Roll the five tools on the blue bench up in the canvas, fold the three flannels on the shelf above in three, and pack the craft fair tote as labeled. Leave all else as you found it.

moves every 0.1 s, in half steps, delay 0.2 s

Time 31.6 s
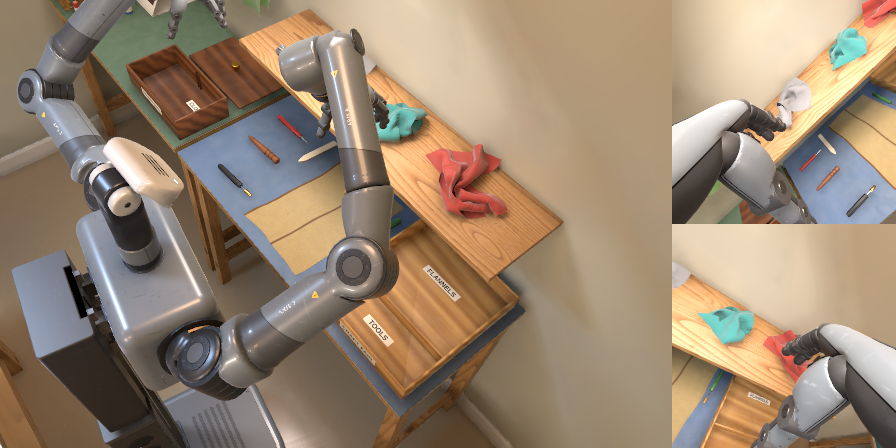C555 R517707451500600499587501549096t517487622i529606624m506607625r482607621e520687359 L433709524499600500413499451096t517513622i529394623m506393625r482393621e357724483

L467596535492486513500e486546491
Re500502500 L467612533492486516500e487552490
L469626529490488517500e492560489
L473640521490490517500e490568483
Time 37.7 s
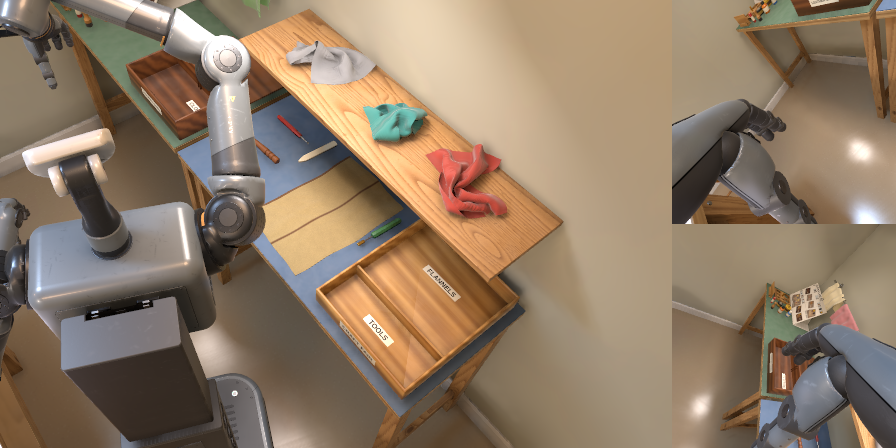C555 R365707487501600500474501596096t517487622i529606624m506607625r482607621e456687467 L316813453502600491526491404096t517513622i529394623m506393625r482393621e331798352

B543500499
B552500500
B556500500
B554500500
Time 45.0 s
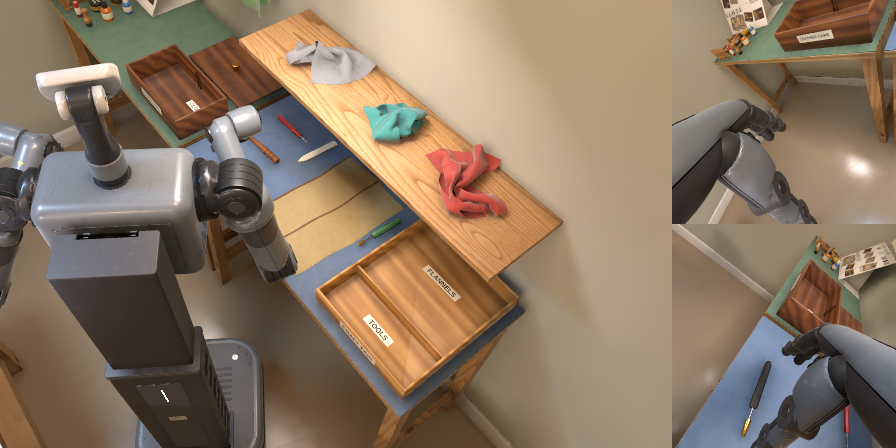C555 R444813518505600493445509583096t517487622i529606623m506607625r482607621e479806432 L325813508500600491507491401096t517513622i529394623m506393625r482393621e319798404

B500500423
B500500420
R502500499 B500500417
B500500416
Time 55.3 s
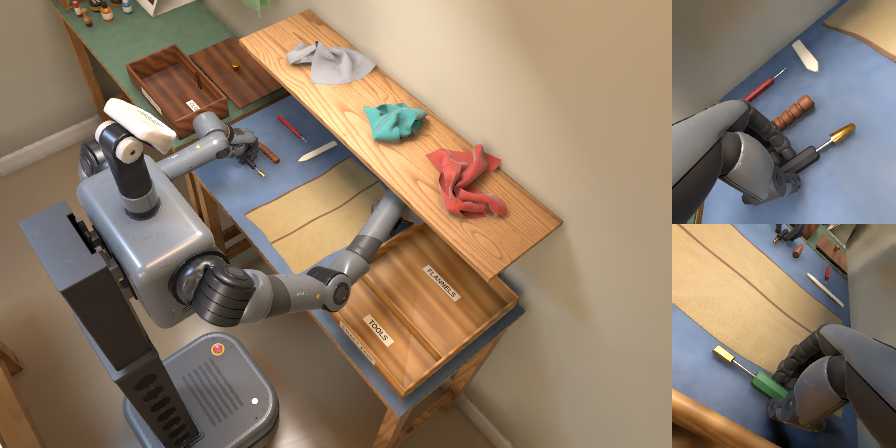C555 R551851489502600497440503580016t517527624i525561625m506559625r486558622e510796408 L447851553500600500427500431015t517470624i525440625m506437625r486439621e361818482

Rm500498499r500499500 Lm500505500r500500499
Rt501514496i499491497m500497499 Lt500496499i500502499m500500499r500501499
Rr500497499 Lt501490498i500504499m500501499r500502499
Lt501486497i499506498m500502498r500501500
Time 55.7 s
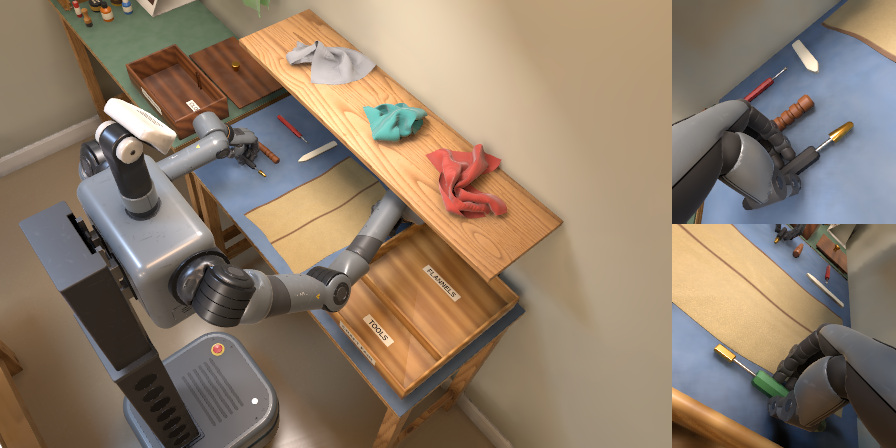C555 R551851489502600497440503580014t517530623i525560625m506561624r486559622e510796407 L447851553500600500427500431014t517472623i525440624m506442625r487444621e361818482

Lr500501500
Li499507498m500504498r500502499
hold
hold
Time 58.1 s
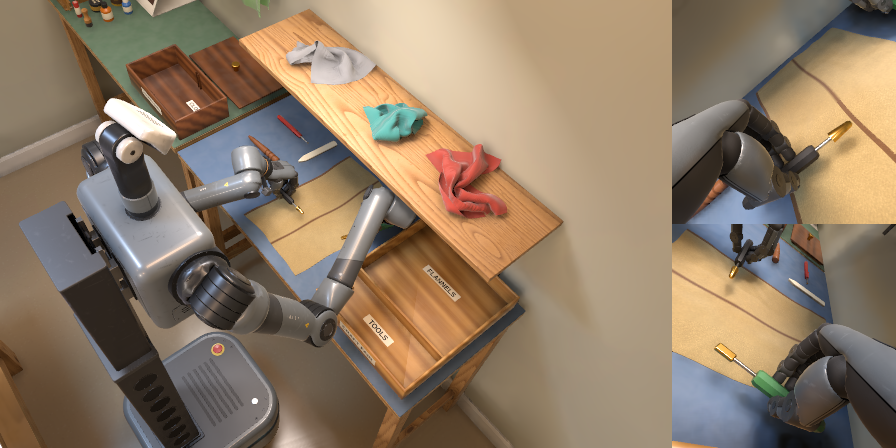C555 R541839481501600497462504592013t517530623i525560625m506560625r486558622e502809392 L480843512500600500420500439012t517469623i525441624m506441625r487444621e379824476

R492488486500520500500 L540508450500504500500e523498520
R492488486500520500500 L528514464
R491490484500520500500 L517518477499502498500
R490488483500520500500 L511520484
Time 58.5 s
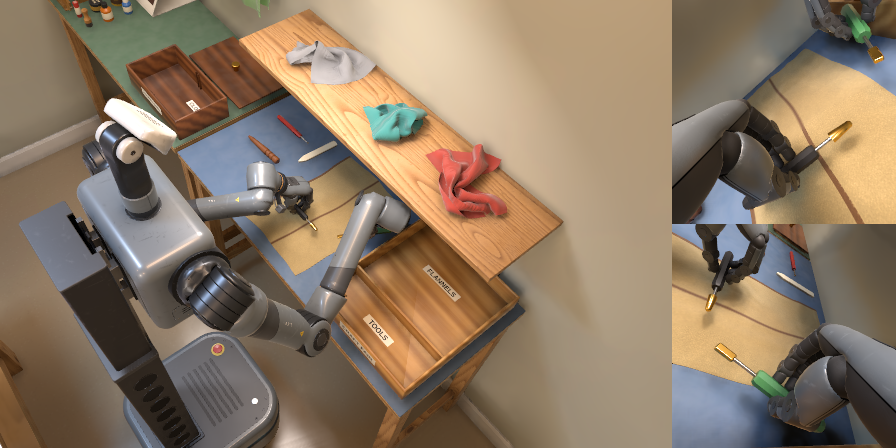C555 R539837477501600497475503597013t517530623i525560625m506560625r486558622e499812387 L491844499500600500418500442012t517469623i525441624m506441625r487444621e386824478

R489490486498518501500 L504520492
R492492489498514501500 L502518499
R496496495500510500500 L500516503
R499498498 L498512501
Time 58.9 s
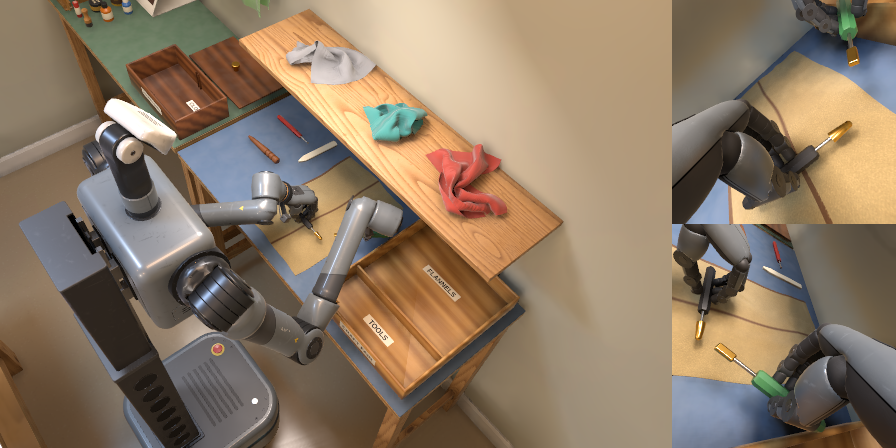C555 R537835474500600496491504600013t517530623i525560625m506560625r486558622e494815384 L494849495500600500418500443012t517469623i525441624m506441625r487444621e387824476

R499500498 L500506500
hold
L500500500
hold
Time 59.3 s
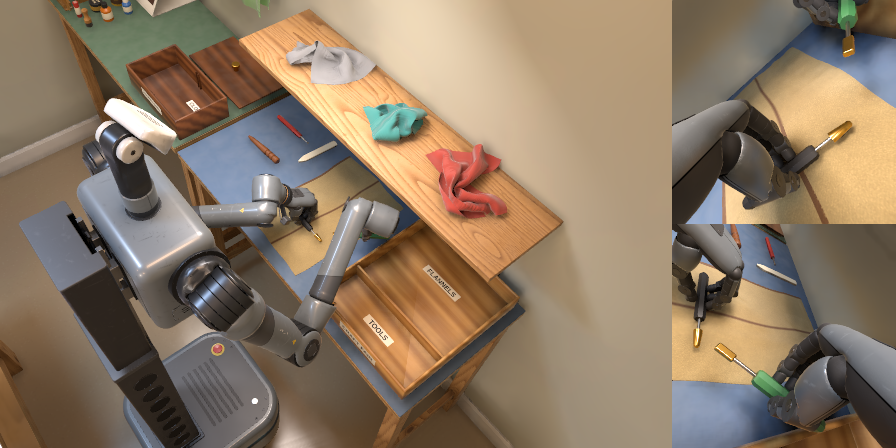C555 R536834473500600496494504600013t517530623i525560625m506560625r486558622e493816383 L494851496500600500418500443012t517469623i525441624m506441625r487444621e387824476

hold
Rt502513497r500496498 Lt500494499i500504499m500502500r500501500
Lt500499500i500501500m500501500r500501500
Lt500501500i500499500m500499500r500499500
Rr500499500 Lt500501500i500498500m500498500r500498500
Lt500502500i500497500m500497500r500497500
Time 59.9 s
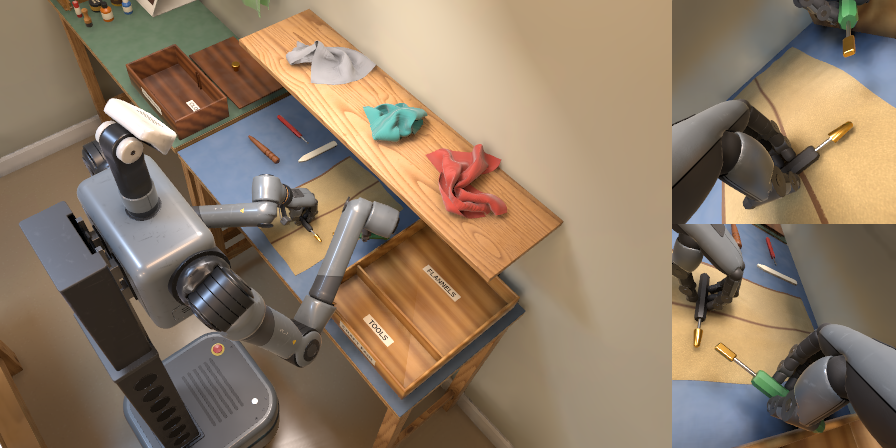C555 R536834473500600496494504600014t517530624i525560625m506560625r487557621e494816383 L494851496500600500418500443013t516471624i525441625m506441625r487444621e387824476

Lt500502500i500496500m500496500r500496500
Lt500504500i501494500m500493500r499491500
Lt500502500r499490500
Li500496500
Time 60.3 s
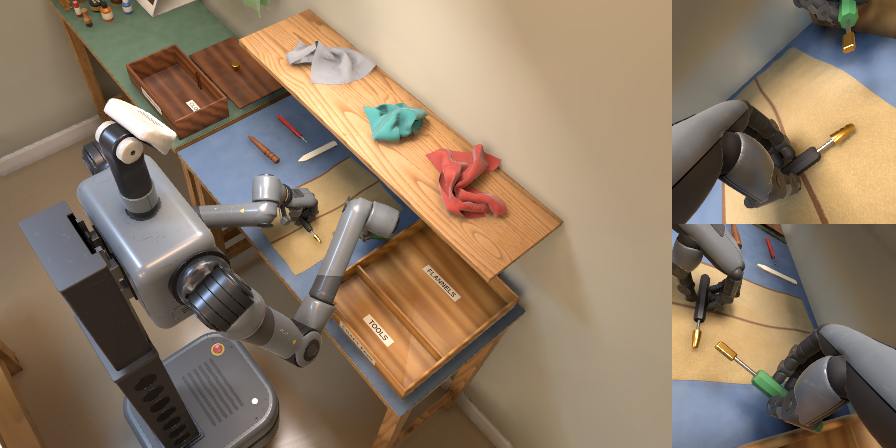C555 R536834473500600496494504600014t517530624i525560625m506560625r487557621e494816383 L494851496500600500418500443019t516473624i525437625m506437625r486441621e387824476

hold
hold
hold
hold
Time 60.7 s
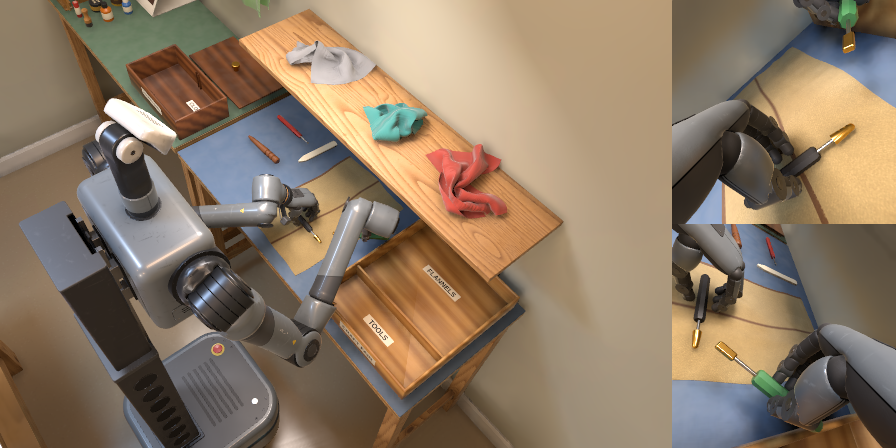C555 R536834473500600496494504600014t517530624i525560625m506560625r487557621e494816383 L494851496500600500418500443026t516475624i525432625m506432625r485432621e387824476

hold
L500494500t500504500i500496500m500495500r500496500
L500486500t500508500i501492500m500491500r499492500
L498476501
L498470504
R498500501500502500500 L494472512500498500500
R497500502500506500500 L489476521
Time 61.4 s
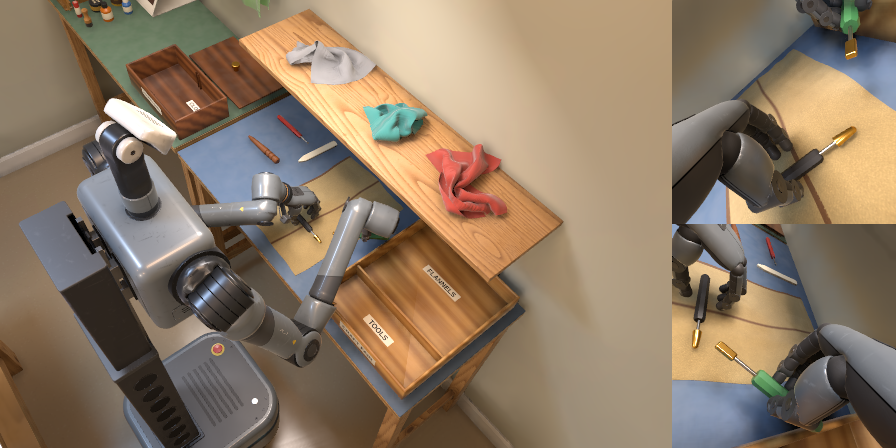C555 R536834473500600496494504600014t517530624i525560625m506560625r487557621e494816383 L494848496500600500418500443039t516481624i526425625m506425625r485425621e387824476

R491502504500514500500 L480484540501498502500
R485502506502520499500e472512503 L472490559501496502500
R480502510502524499500 L466494568500496500500
R478504511500526500500 L463496573500496500500
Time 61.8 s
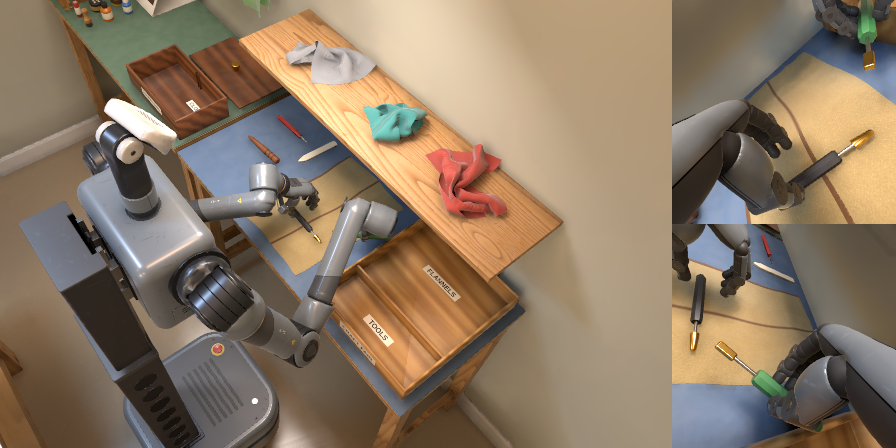C555 R535835474500600497501503600014t517530624i525560625m506560625r487557621e490817383 L491843502500600500419500442042t516482624i526424625m506424625r485424621e386824479

R478504511500528500500 L464498575500496500500
R480506510502532499500e480510493 L464498575500494500500
R477506513502532499500e488506487 L466498574500494500500
R476506511502530499500e487506492 L466498574500496500500
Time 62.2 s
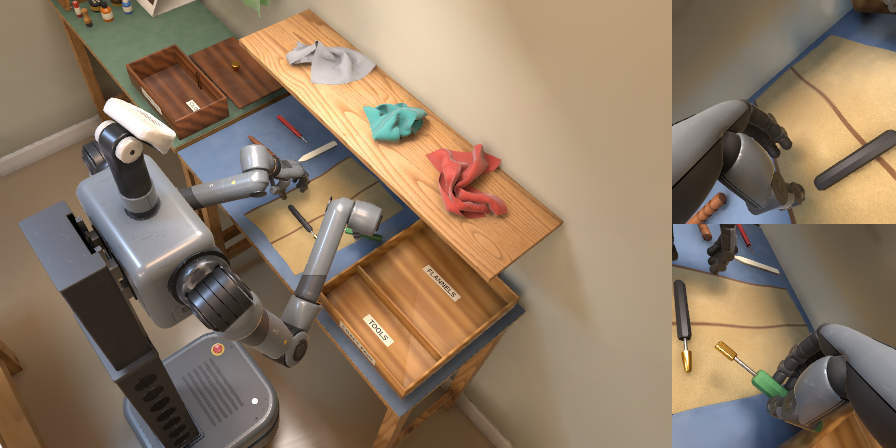C555 R531835476499600497519503598014t517530624i525560625m506560625r487557621e486819384 L484842516500600500420500440042t516482624i526424625m506424625r485424621e382823482

R474506515500528500500e489504498 L464498575500496500500
R471508522500528500500e497502500 L464498575500496500500
R466510528502526499500e502500503 L464498575501496502500
R463514533502524499500e502500509 L465498577501494502500
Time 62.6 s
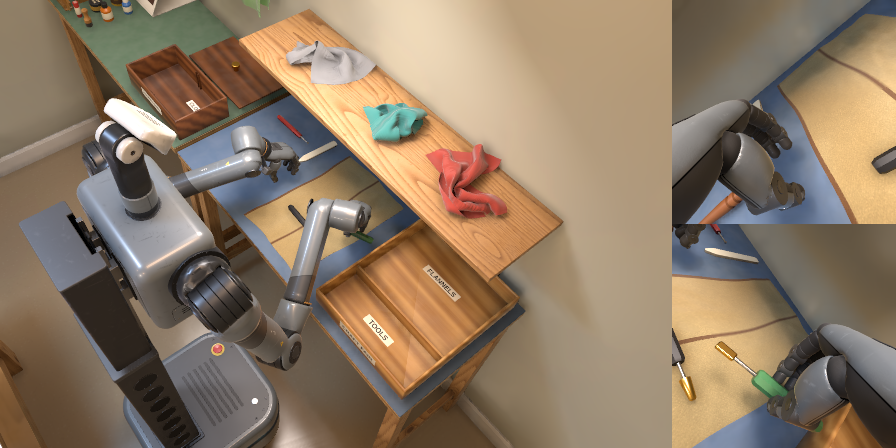C555 R526837479499600498541502591014t517530624i525560625m506560625r487557621e483821382 L476841532500600500423500437042t516482624i526424625m506424625r485424621e377821487

R459514536502524499500e500498517 L467496573
R459514539502524499500e509494518 L468498567500496500500
R459514539502524499500e519490521 L474502555
R459514539502524499500e512492526 L481506542
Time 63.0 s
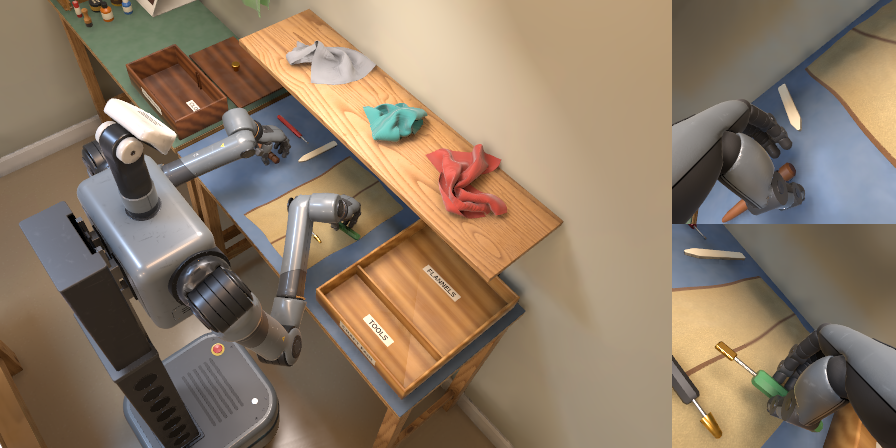C555 R519839486499600499557501582014t517530624i525560625m506560625r487557621e483820384 L469841548500600500425500434042t516482624i526424625m506424625r485424621e375818492

R459516536500522500500e504492532 L492508526502498499500
R463516533501520502500e506492531 L498506514
R471516527503514500500e515490524 L499504506
R479518521502508499500e519488515 L500502503
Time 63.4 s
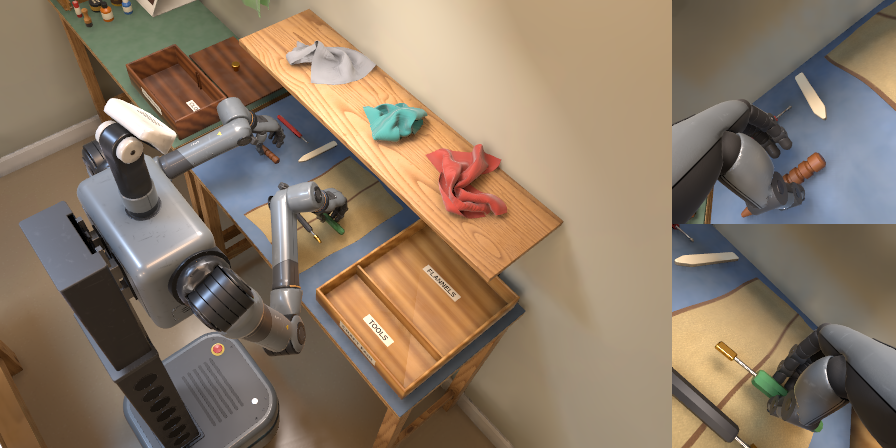C555 R509843495500600499572500569014t517530624i525560625m506560625r487557621e486818392 L465842558501600500426500433042t516482624i526424625m506424625r485424621e374817495

R488518514500504500500t500513496e517488510
R495516506e515492504
R498516501e514494499
R498516501e513494498
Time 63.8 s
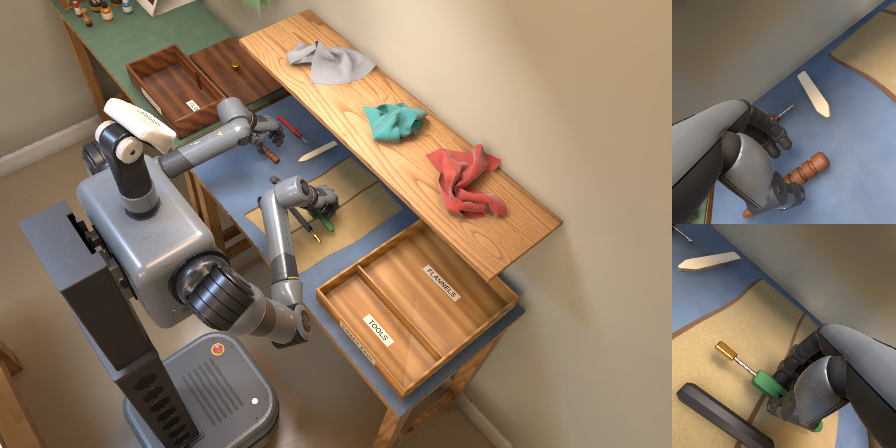C555 R505847499500600500576500565013t517530624i525560625m506560625r487557621e489816394 L465842559501600500426500433042t516482624i526424625m506424625r485424621e374817495

R500514500e509496498
R500512500
R499506498500502500500
R499504498
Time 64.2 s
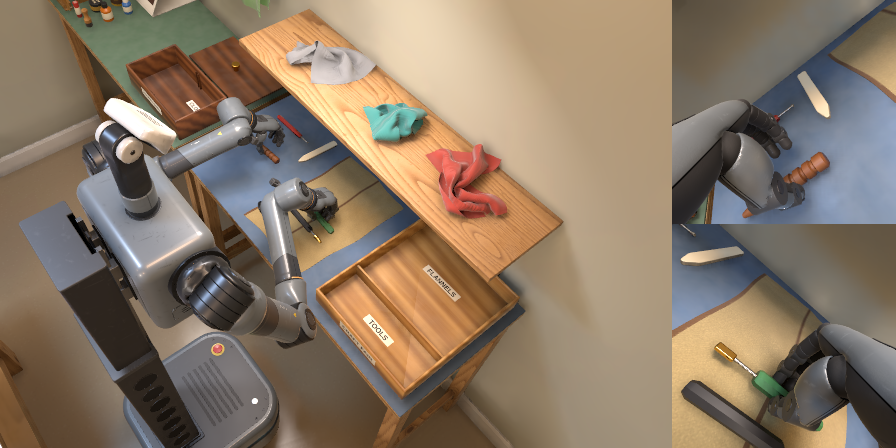C555 R504850499500600500576500565013t516530623i525560625m506560625r487557621e491815393 L465842559501600500426500433042t516482624i526424625m506424625r485424621e374817495

hold
hold
Rt502513496r500499500
hold
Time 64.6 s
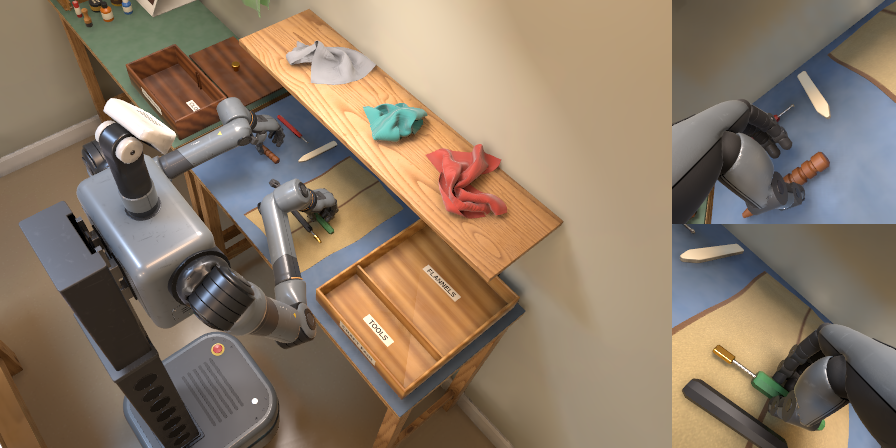C555 R504851499500600500576500564013t516530623i525560625m506560625r486557621e491815394 L464842559501600500426500433042t516482624i526424625m506424625r485424621e374817495

Rt502510498i500493498
Rt500503499i500498499m500499499r500499500 L502506499
Rt500499500i500501500m500501500r500501500 L502512499
Rt500499500m500502500r500502500 L500518500
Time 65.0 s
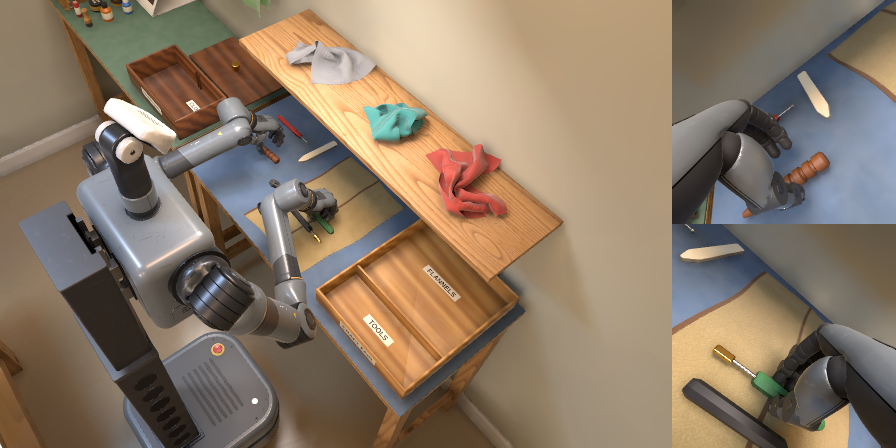C555 R504851499500600500576500564014t517530623i525560625m506560625r486557621e491815394 L464842559501600500426500433042t516482624i526424625m506424625r485424621e374817495

Rt500499500i500502500m500502500r500503500 L500520500
Rt500498500i500502500m500503500r500503500 L500524500
Rt500497500i500504500m500504500r500504500 L502526499
Rm500503500 L502522499500498500500
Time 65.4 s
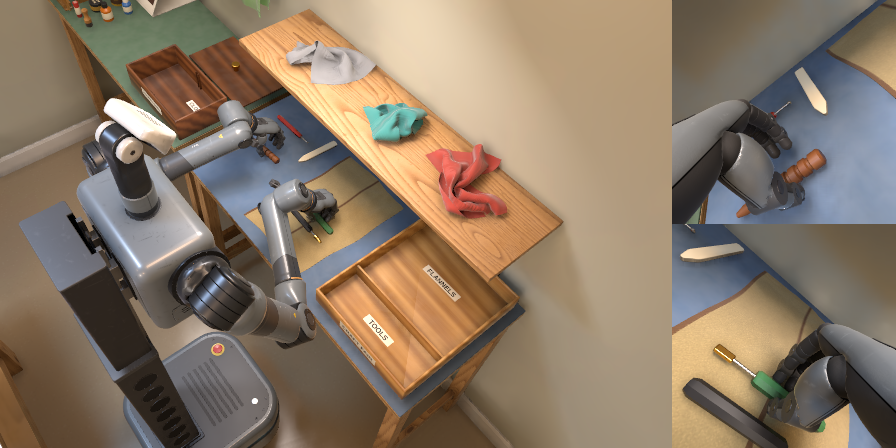C555 R504851499500600500577500564017t517528624i525562625m506562625r486559621e491815393 L465846559500600500426500433042t516482624i526424625m506424625r485424621e374817494

Rt500499500i500504500m500503500r499506500 L500518500
Rt500501500i500502500 L500512500
Rt500502500m500501500 L500506500
hold
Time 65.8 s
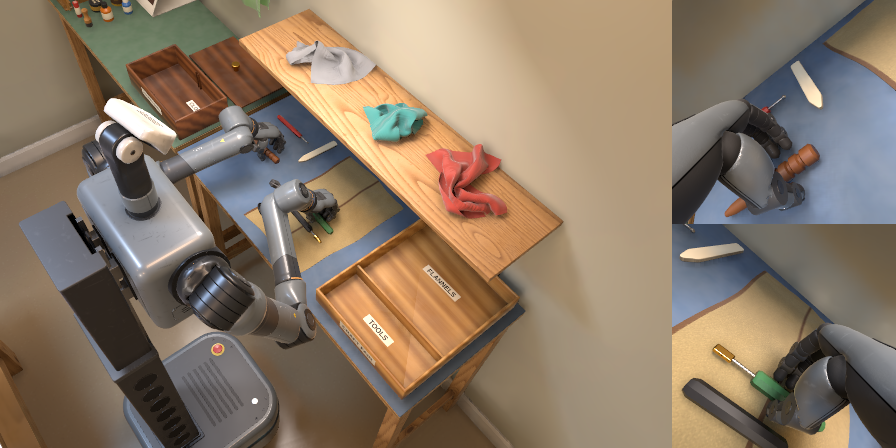C555 R504851499500600500577500564024t517525624i525566625m506566625r486564621e491815393 L465851559500600500427500432042t516482624i526424625m506424625r485424621e374818493

hold
R500494500 Lt501493500i500505500m500506499r500505500
R500488500
R500478500 L500500500m500506500r500505500
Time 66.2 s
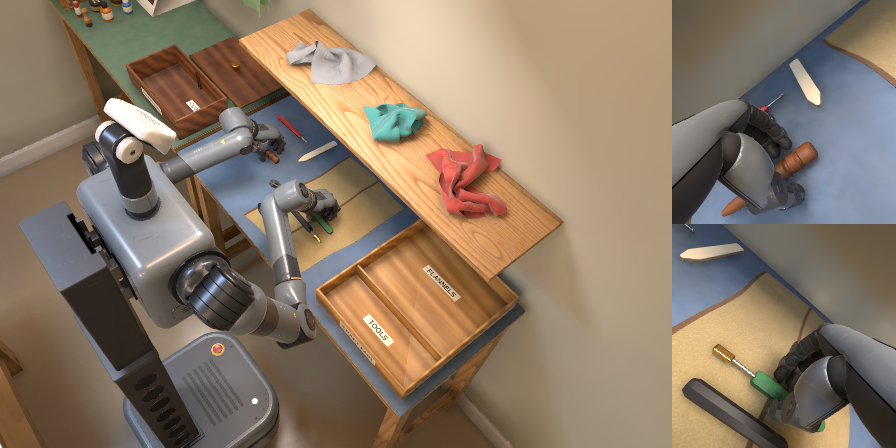C555 R504851499500600500577500564023t517527624i525567625m506567625r486567621e491815393 L465851559500600500426500432042t516482624i526424625m506424625r485424621e374818493

R500474500 Lt500495500i500505500m500505500r500505500
R501472494 Lt500496500m500505500r500505500
R503472488500498500500 Lt500496500i500505500m500505500r500505500
R505476476500496500500 Lt500496500i500505500m500505500r500505500
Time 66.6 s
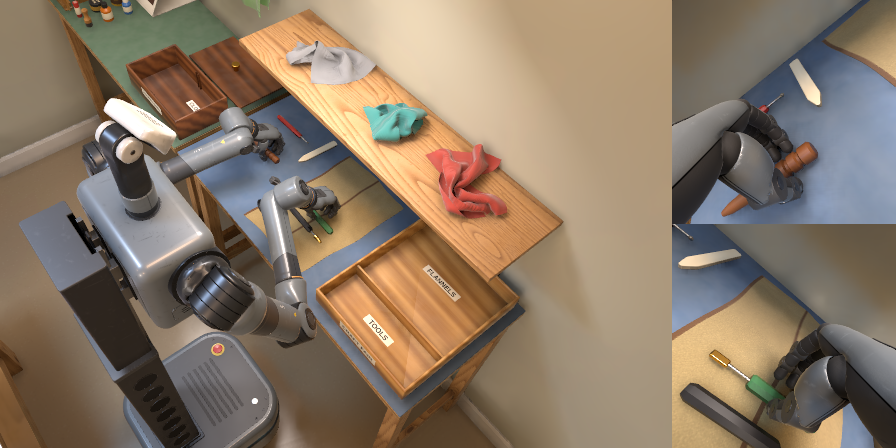C555 R504846499500600500577500564023t517527624i525567625m506567625r486567621e491815394 L465852559500600500426500432027t517474624i526431625m506431625r485430621e374818493

R507482467 Lt500495500i500505500m500505500r500505500
R508488464500496500500 Lt500495500i500505500m500502500r500505500
R507490467 Lt500498500i500501500r501506500
R505492476 Lt500493498i500502499m500502499r500501500
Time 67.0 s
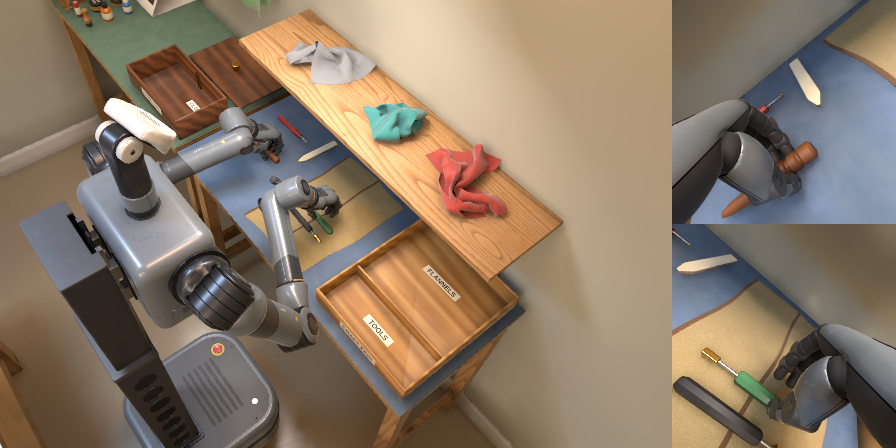C555 R505842494500600500575500566023t517527624i525567625m506567625r486567621e492815390 L465852559501600500426500432019t517471624i525435625m506436625r486436621e374818493

R502496489 Lt501488496i500505498m500503498r500501499
Lt501485495i499507498m500504498r500502499
R502500499 Lr500502499
Li499508498m500505499
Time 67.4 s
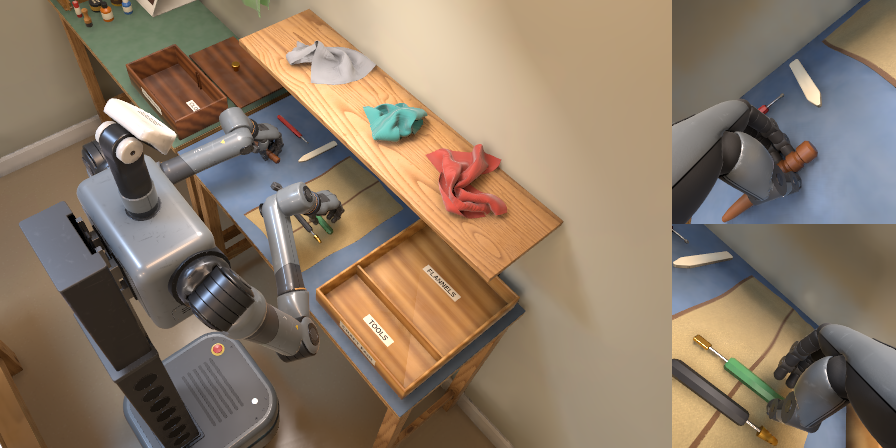C555 R506840489500600500574500567023t517527624i525567625m506567625r486567621e493816385 L465851559500600500426500432017t517470624i525436625m506436625r486438621e374818493

R499500498500498500500
hold
R500500500
R502500499 L500498500
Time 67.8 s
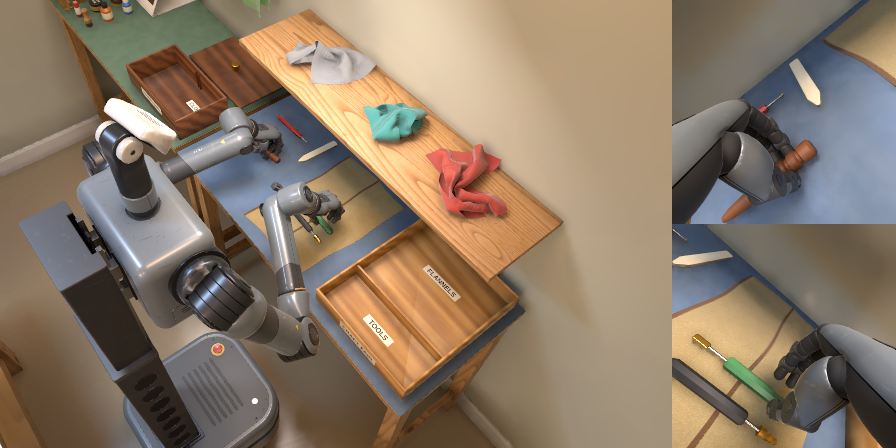C555 R506840489500600500574500567023t517527624i525567625m506567625r486567621e493816385 L465852559500600500426500432017t518470623i525436625m506437625r486438621e374818493

R502498489500498500500 L500492500
R502494476500496500500e509496476 L500484500
R505490461500492500500 L500476500
R510488450500490500500 L500470497
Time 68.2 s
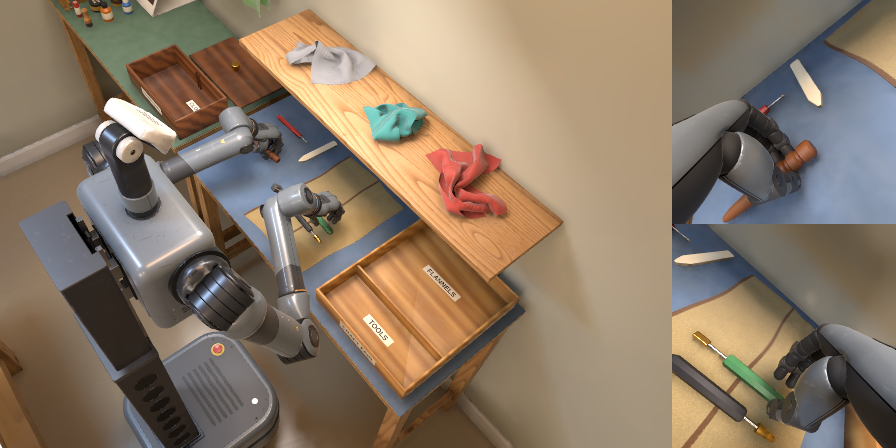C555 R507840488500600500573500568023t517527624i525567625m506567625r486567621e493816384 L465851559501600500426500432017t518470623i525436625m506437625r486438621e374818493

R510488447500490500500 L506470491
R509488446500490500500 L511474482
R509488446498490501500 L521482464500502500500
R510488444498490501500 L529490445498504501500
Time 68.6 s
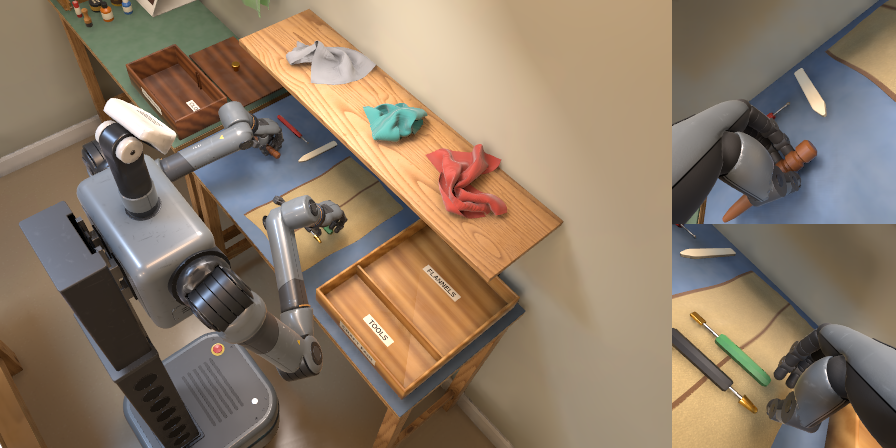C555 R508838477500600501568500573023t517527624i525567625m506567625r486567621e495815374 L466845558501600500426501432017t518470623i525436625m506437625r486438621e374817494

R509488443500488500500 L536494435
R511488442500488500500 L540496430500504500500
R512490446500486500500 L542496426
R511492449500486500500 L542498426500504500500
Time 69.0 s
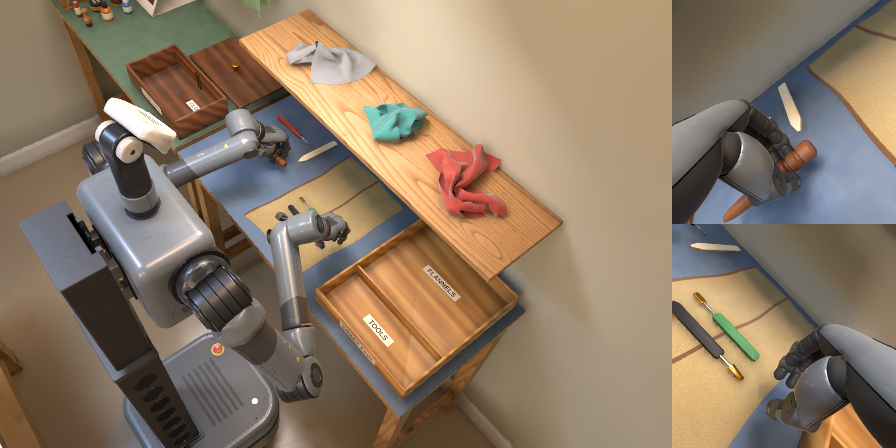C555 R510835465500600500562500579023t517527624i525567625m506567625r486567621e495812360 L472843546500600500425500434017t518470623i525436625m506437625r486438621e377819491

R511492452500484500500 L541498429500504500500
R511492454498484501500 L540498430500504500500e520508487
R510494457498484501500e507462447 L540496430500504500500
R511494459500484500500 L538498431500504500500
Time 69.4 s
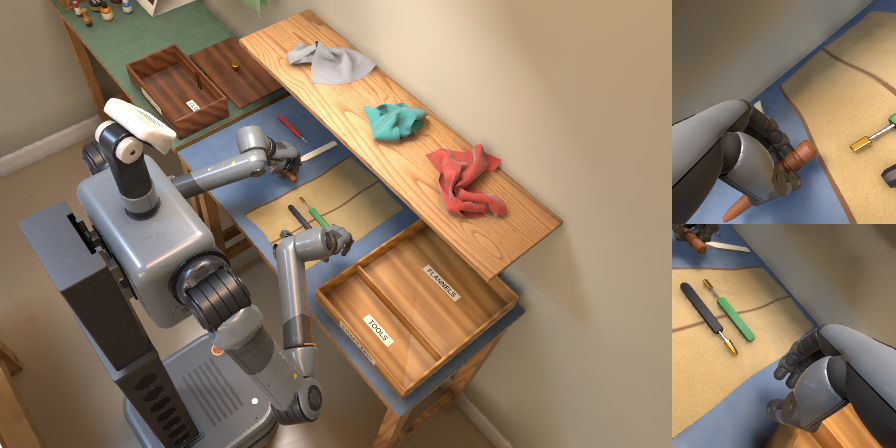C555 R513833454500600501553500585023t517527624i525567625m506567625r486567621e495807347 L481842530500600500423500436017t518470623i525436625m506437625r486438621e381821487

R509494463500486500500 L538498431
R506496468500488500500 L540498430500504500500
R504496479 L541498429
R503498490499496498500 L538498428499504498500t500487497m500505498r500501500e530502487
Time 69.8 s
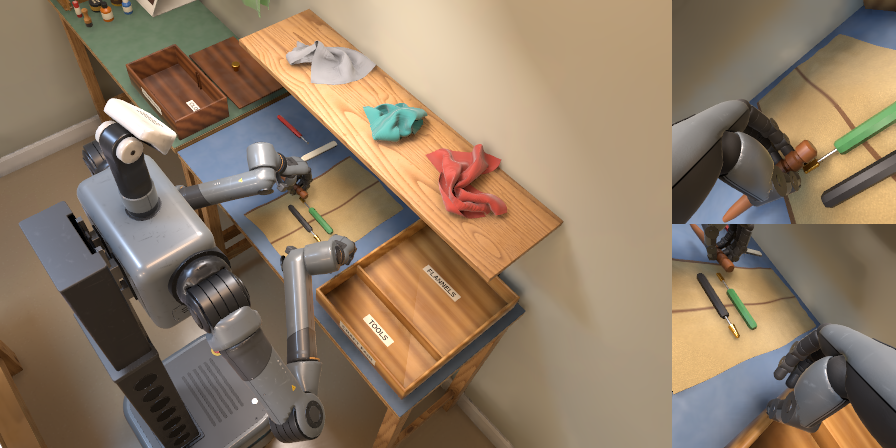C555 R515832446500600500543500590023t517527624i525567625m506567625r486567621e495799336 L490842515500600500422500438016t518470623i525436625m506437625r486438621e386823484

R502500496 L538498428499504498500e526496508
L538500431500504500500e529494515
L534504442500504500500e528494517
L527508452e522494519
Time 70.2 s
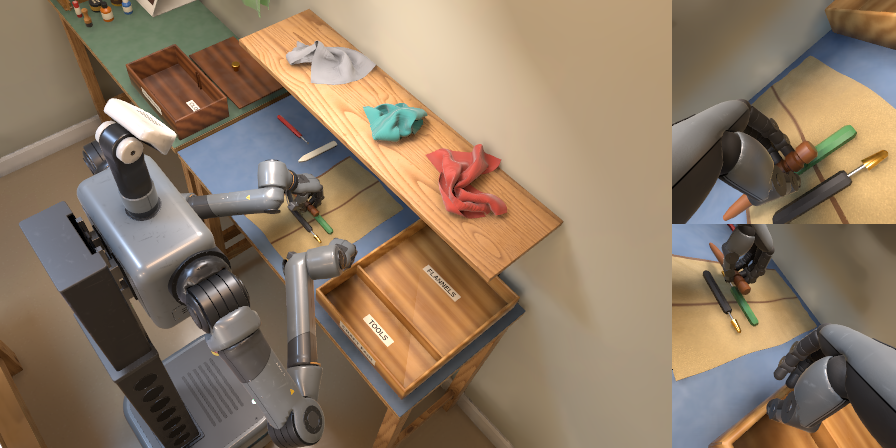C555 R515832443500600500540500592023t517527624i525567625m506567625r486567621e495796333 L498842500500600500420500440017t517470624i525436625m506437625r486438621e393823482

L516512468e513496510
L510514480e507498500
L506516491
L502514496
